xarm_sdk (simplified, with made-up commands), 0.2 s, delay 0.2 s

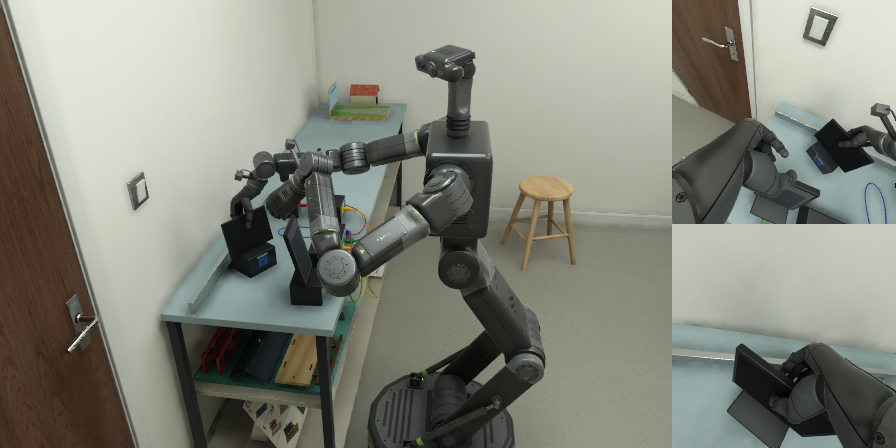R 685 -94 159, -10 35 -93, 91 -36 -23, 25, tips 17 26 124, 22 67 126, 4 66 125, -12 64 121, -27 64 109. L 485 98 331, 22 -66 -72, -76 -58 30, 11, tips 15 -28 125, 15 -65 125, 6 -44 75, -10 -40 66, -21 -39 60. Base. Camera 17 1538 1078, 18 -86 -47, -98 -18 -5
right.set_servo_cartesian([685.2, -94.4, 159.5, -166.4, -16.2, 64.6])
right.set_gripper_position(220)
right.move_thumb(16.8, 26.4, 124.3)
right.move_index(21.6, 66.9, 125.9)
right.move_middle(3.8, 65.6, 125.2)
right.move_ring(-12.4, 63.8, 121.4)
right.move_little(-26.9, 64.2, 109.2)
left.set_servo_cartesian([485.3, 97.7, 331.1, 157.6, -38.7, -38.0])
left.set_gripper_position(95)
left.move_thumb(14.9, -28.5, 124.6)
left.move_index(15.3, -64.5, 125.5)
left.move_middle(6.4, -43.8, 74.6)
left.move_ring(-9.8, -39.9, 66.1)
left.move_little(-21.0, -38.7, 59.7)
base.move(0.0, 0.0, 0.0)

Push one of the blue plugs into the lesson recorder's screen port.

right.set_servo_cartesian([684.1, -95.6, 155.9, -166.3, -16.0, 64.6])
right.set_gripper_position(379)
right.move_thumb(14.5, 17.9, 124.9)
right.move_index(20.6, 75.3, 125.7)
right.move_middle(3.8, 76.3, 125.0)
right.move_ring(-12.4, 75.8, 121.4)
right.move_little(-27.9, 78.2, 109.2)
left.set_servo_cartesian([485.3, 97.5, 331.3, 157.6, -38.7, -38.0])
left.move_thumb(15.1, -28.5, 124.6)
left.move_index(15.2, -65.0, 125.7)
left.move_middle(6.3, -43.7, 75.1)
left.move_ring(-9.9, -40.0, 66.4)
left.move_little(-20.7, -38.6, 59.8)
base.move(-0.1, 0.0, 0.0)
